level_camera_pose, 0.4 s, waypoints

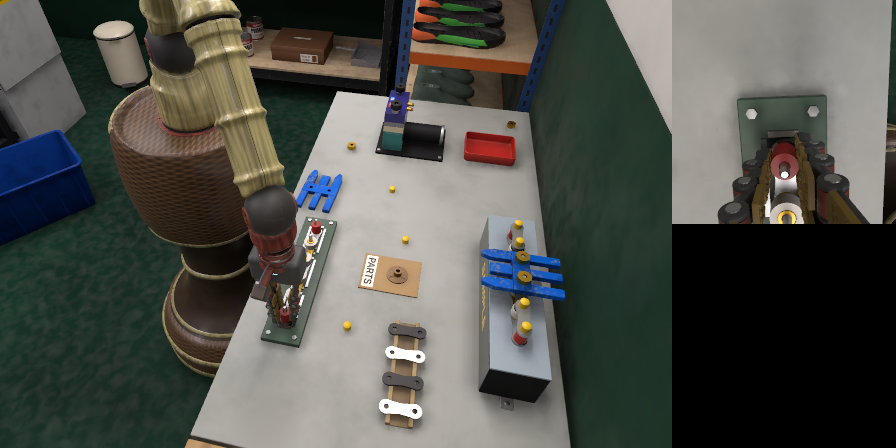R -103 777 517, 0 100 0, -98 0 22, 19. Base. Camera 1623, 0 72 70, 100 0 0
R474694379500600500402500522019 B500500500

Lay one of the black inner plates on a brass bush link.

R474694379500600500402500522032
